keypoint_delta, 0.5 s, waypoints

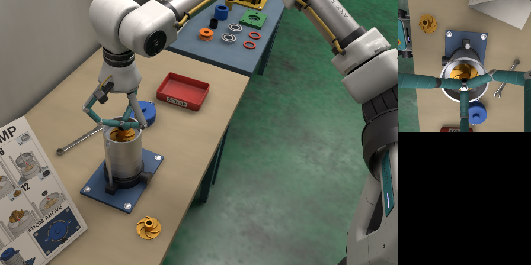R -104 626 596, 0 100 0, -68 0 73, 9, tips 0 -11 166, 9 5 167, -9 6 167. Base. Camera 1573, 9 71 70, 99 -12 0

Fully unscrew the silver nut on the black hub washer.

R500499501499500531503500469t500505497i494497496m507497496 B499500500
